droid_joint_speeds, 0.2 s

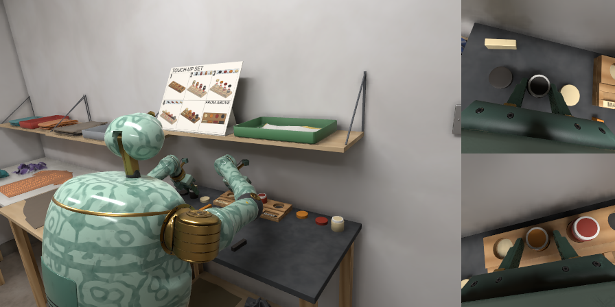R joints 88 -7 -63 58 64 -104 -91, 694 49 45, 56 -1 -83, -2 -100 0, 60. L joints 54 41 -24 107 77 -113 -115, 625 314 34, 56 -1 -83, -1 -100 0, 43. Torso joints 203. Base. Camera -309 -704 613, 74 61 -28, 61 -79 -9

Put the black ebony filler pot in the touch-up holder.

[0.02, 0.03, 0.05, 0.13, 0.08, -0.17, 0.10, 0.46, 0.07, 0.01, -0.01, 0.00, 0.08, -0.08, 0.05, 0.70, 0.000, 0.000, 0.000, 0.00]
